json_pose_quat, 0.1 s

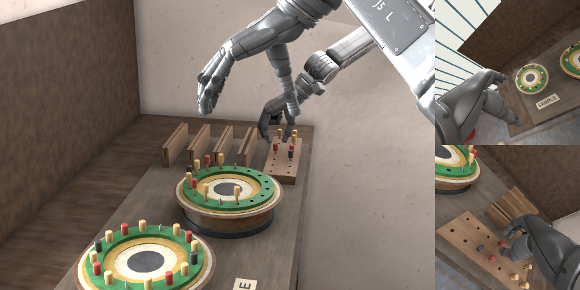R 405 -339 86, 3 0 -100, 99 13 3, 27, tips 15 25 125, 24 68 126, 6 68 125, -9 40 66, -21 39 59. L 413 318 395, 0 0 -100, -100 5 0, 96, tips 15 12 123, 21 -106 124, 4 -106 125, -13 -107 122, -28 -104 102. Base. Camera 347 998 620, 15 -91 -39, -99 -16 0
{"right": {"position": [0.405, -0.339, 0.086], "rotation": [0.012, 0.661, 0.751, 0.011], "gripper": 0.027, "thumb": [0.015, 0.025, 0.125], "index": [0.024, 0.068, 0.126], "middle": [0.006, 0.068, 0.125], "ring": [-0.009, 0.040, 0.066], "little": [-0.021, 0.039, 0.059]}, "left": {"position": [0.413, 0.318, 0.395], "rotation": [0.001, 0.689, -0.725, 0.001], "gripper": 0.096, "thumb": [0.015, 0.012, 0.123], "index": [0.021, -0.106, 0.124], "middle": [0.004, -0.106, 0.125], "ring": [-0.013, -0.107, 0.122], "little": [-0.028, -0.104, 0.102]}, "base": [0.000, 0.000, 0.000]}

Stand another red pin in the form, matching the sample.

{"right": {"position": [0.405, -0.339, 0.076], "gripper": 0.017, "thumb": [0.015, 0.031, 0.125], "index": [0.024, 0.062, 0.126], "middle": [0.006, 0.063, 0.125], "ring": [-0.010, 0.040, 0.065]}}
